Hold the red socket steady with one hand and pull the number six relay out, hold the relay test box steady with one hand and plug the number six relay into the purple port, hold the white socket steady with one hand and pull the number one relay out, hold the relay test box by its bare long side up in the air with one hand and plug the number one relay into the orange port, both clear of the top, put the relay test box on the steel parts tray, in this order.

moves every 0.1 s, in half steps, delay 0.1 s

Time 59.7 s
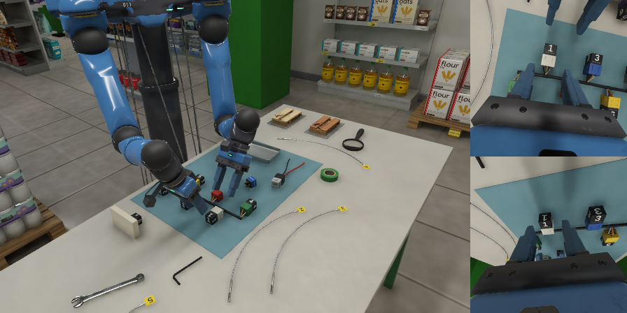C532 R470655432532591528424507565046e411623482 L486655448465582455422500563048e488643542

hold
hold
hold
hold
hold
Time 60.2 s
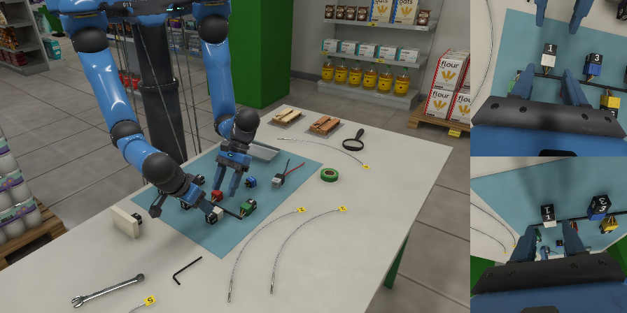C532 R472655431534586539423502563046e412617477 L486654448464582455422500563048e488643542

R502514500 L497514495
R503528503502502500500 L494528490500502500500
R504544507 L491542488
R508554510502502500500 L486550482498502501500
R511550515 L484546480
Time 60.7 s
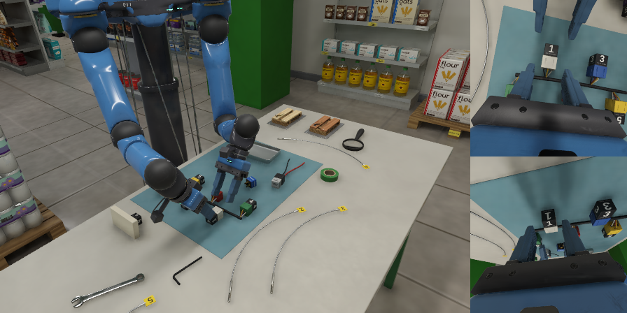C532 R473662432534586539423501564046e412618478 L484662445464582456423500564048e487644543

R513538515 L486536482
R511526513 L489526487
R506514508 L494516492
R503506503 L497506497
R500502502
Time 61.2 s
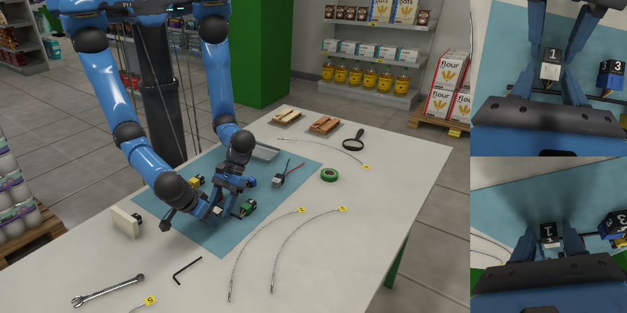C532 R476670435534585540424500565046e413620480 L481670441463582455423500564048e486644542

hold
hold
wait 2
R500498500500500502500 L500498502502502499500
R500496498500498502460 L500498502502502499460
R502498500500498500460 L498498500500500500460
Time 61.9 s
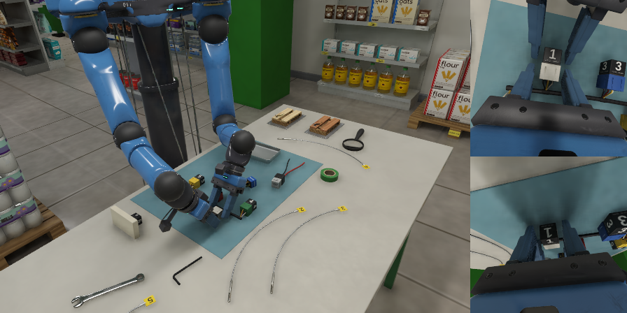C532 R476670435533586539424500565046e413620480 L481670441463582456423500564048e486643542

R500500500500500500460 L500500500500500500460
L500500500500500500460
L500498500500500500469
R500500502500500500465
hold
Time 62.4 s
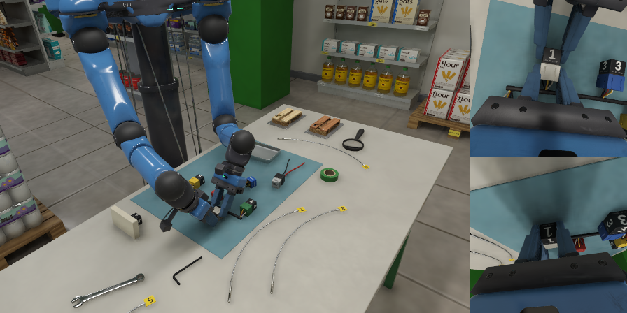C532 R476670435533586540423500564027e414619479 L481670441463582456423500564029e486643542

hold
R500498500
R496496491498492501500 L505498505502500499500
R493496486498488501500 L508498510
R489498485502500499500
R487500487505512495500 L509502512
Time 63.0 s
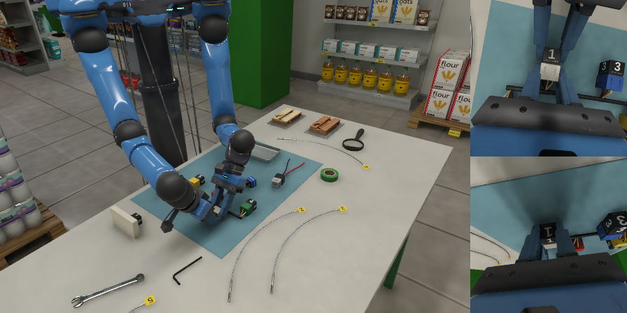C532 R476670435531585541420500561027e415617478 L481669441464582456423500564029e486643542

R484498488498518500500
R485494486488518509500
R487492485482506514500 L509500512505498497500
R490494483484492515500
R492498482495484505500
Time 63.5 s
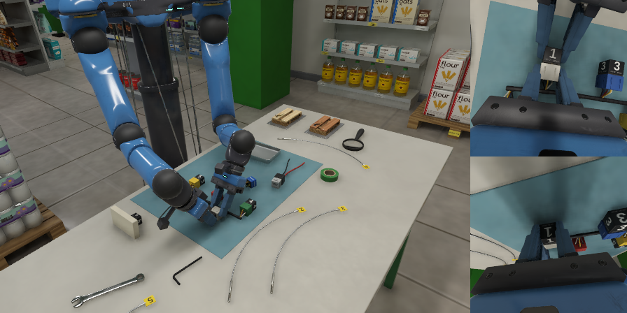C532 R475670435533587536426500567027e413621481 L481669441463582456424500565029e486643542

R492500482505486495500
R490500483508498492500
R487500485508512494500
R485498486500520500500
R485494486488520507500
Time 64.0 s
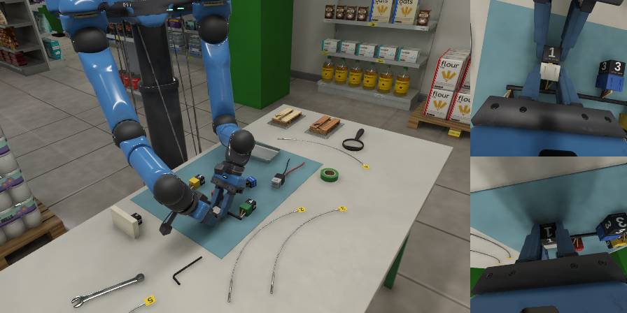C532 R476670435534583543422500563027e413618477 L481669441464583457424500565029e486643541

R487492485482508514500 L511500513
R490494483484492515500
R492498482495484505500
R490500481505486497500
R488500483508498492500
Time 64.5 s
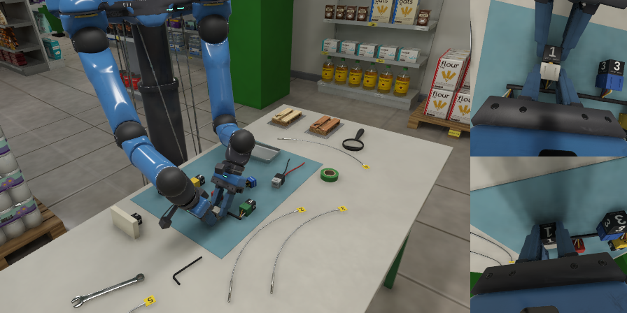C532 R475670434530588538422500562027e414619479 L481669442463582456423500564029e486643542

R485500484508512492500
R485498486500520500500
R485494486488520509500
R487492485482508514500
R490494481484492515500
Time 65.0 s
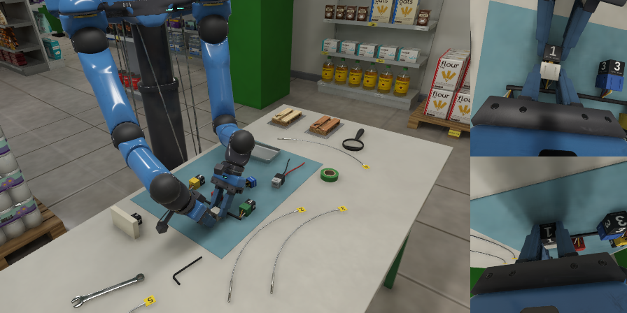C532 R475670434535585539426500568027e412621480 L481669441463582457424500565029e486643542

R491498479495484505500
R490500481505486495500
R488502483508498492500
R485500484508512494500
R483498486498520500500
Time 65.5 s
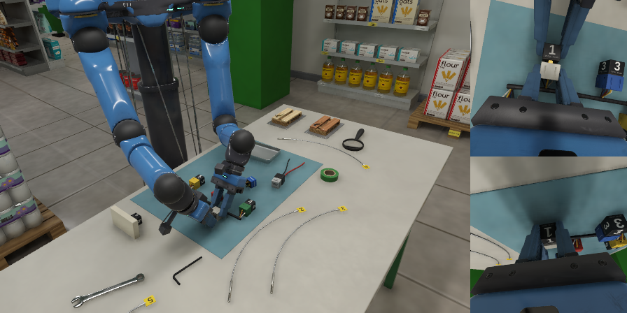C532 R475670434532585542421500561027e414617477 L481669441464583457423500564029e486643542

R485494484488520509500
R488492483482508514500
R488494481482494514500
R490496483487492511500
hold
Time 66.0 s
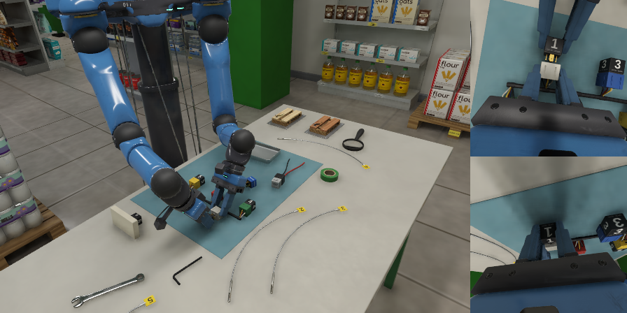C532 R473669432530589534425500566027e413620480 L482669442464583457423500564029e486643542

hold
hold
hold
R499494498505500497500 L500500498498500500519
R496488493508500494500 L499500498
R489468487510498492500 L495500497498500501500
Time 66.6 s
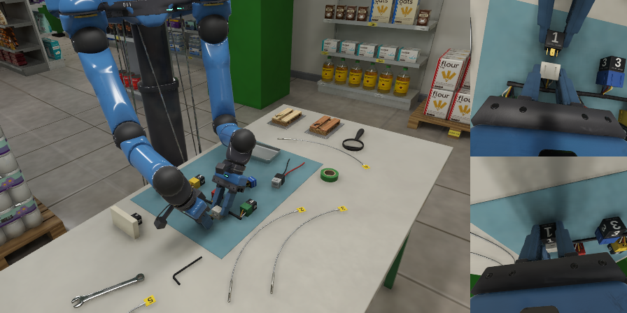C532 R473669431529590534424500565027e413619479 L482669442464583457423500564029e486644542

R485448486510502492500 L495498497
R479432483512520495500 L500494500
R471426483515540499500 L504484507
R462426479523566499500 L512462517
R457432475531586499500 L515440524500502500494
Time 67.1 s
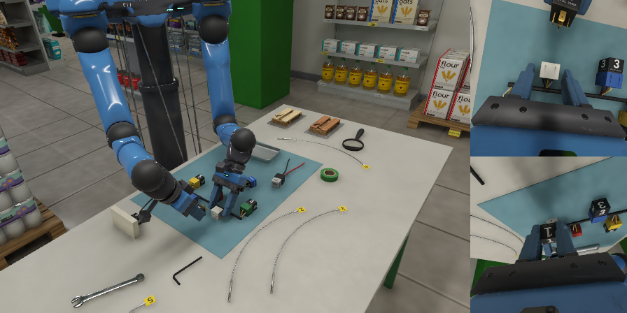C532 R468654427539584537435497576027e409618475 L482668443464582456423500564048e486644542

R450434476541594499500 L497430520499512496500
R446432475550592497500 L470434513498524489500
R445432473558588497500 L430456502500540482500
R445434473564584497500 L395478492500556475500
R442432474569578496500 L378490487499564471500
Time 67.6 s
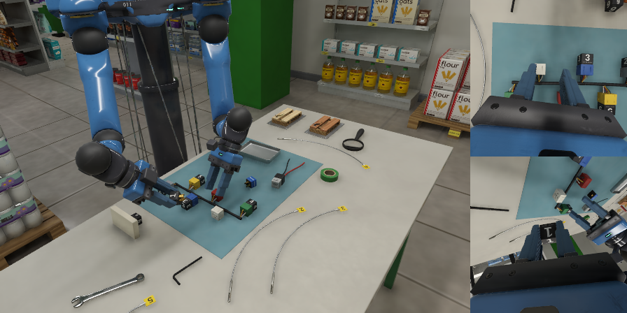C532 R454635420566572524511459591027e395624476 L476652447463585462436506577042e485642537

R440430474573574495500 L374494486499566471500
R440430474577570496500 L376494487499566471500
R442430476579564496500 L378494487499564471500
R440428476581560495500 L376494487499564471500
R438428475585556496500 L378494485499566471500
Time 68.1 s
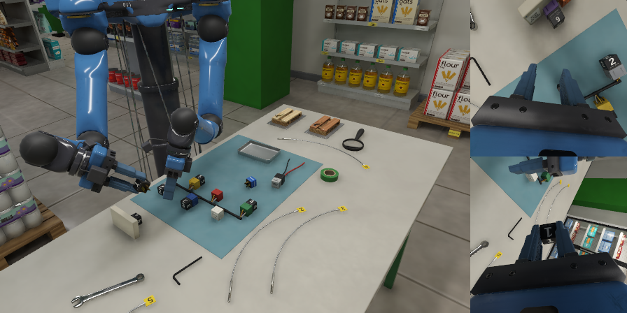C532 R438616412582555516552417520027e383623473 L442651443472594483497517598042e471634522

R436426475587552496500 L380494484499564471500
R436428475587550496500 L384492485499562471500
R437426473590548495500 L406492488497550477500
R437424473590546495500 L434494491497536485500
R438426475590540495500 L466498494499518494500
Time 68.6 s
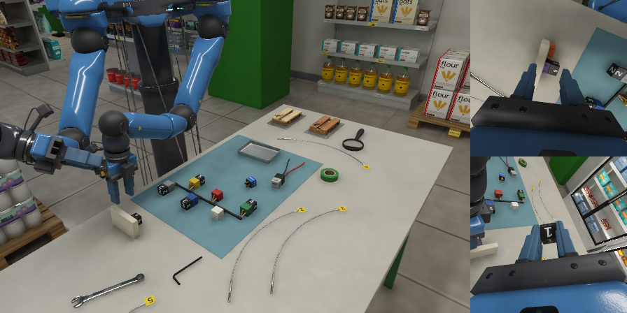C532 R420596405591539512536438430027e372616466 L411649439492599493555510583042e449618510

R443434478583534495500 L490498498499506498500
R459450484563524496500
R474468490539514499500
R487486495518508500500
R496496499506502499500
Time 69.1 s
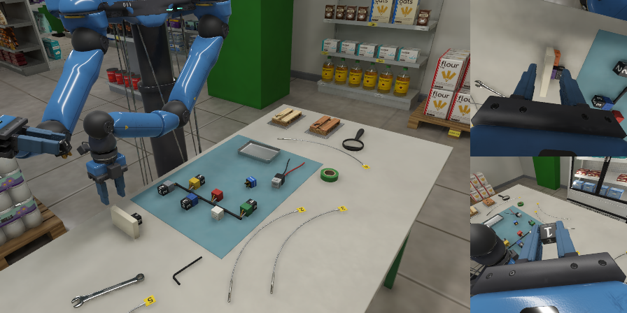C532 R406581400595530508510495401027e363607461 L406649438495600493563509577042e446615509

L500500502
R502498500500500500500
hold
hold
L500510500
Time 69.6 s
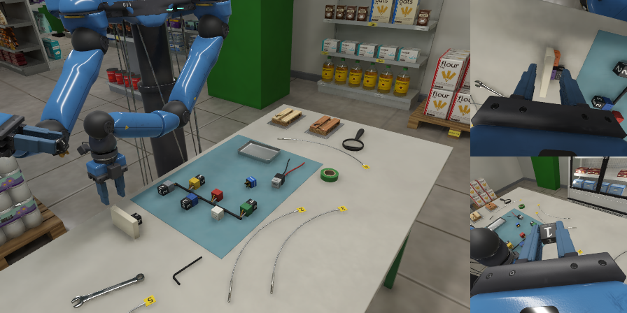C532 R406580399595529508509498400027e363607460 L406649438495600493563509577042e446615509

L498524500
L498538500
L497546497500502502500
L499546498
L498538500
